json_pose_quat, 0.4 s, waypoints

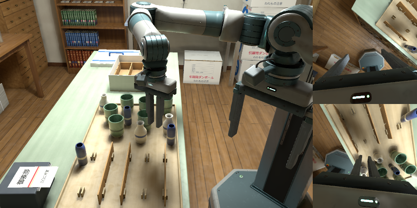R 545 -286 131, 0 0 -100, 23 -97 0, 22. L 550 67 257, 0 0 -100, 0 -100 0, 128. Base. Camera 1013 223 632, -58 -62 -53, -73 68 0
{"right": {"position": [0.545, -0.286, 0.131], "rotation": [0.001, -0.993, -0.118, 0.001], "gripper": 0.022}, "left": {"position": [0.550, 0.067, 0.257], "rotation": [0.001, -1.000, 0.000, 0.001], "gripper": 0.128}, "base": [0.000, 0.000, 0.000]}

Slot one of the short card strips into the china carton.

{"right": {"position": [0.608, -0.171, 0.116], "rotation": [0.002, -0.924, -0.383, -0.003]}, "base": [0.000, 0.000, 0.001]}
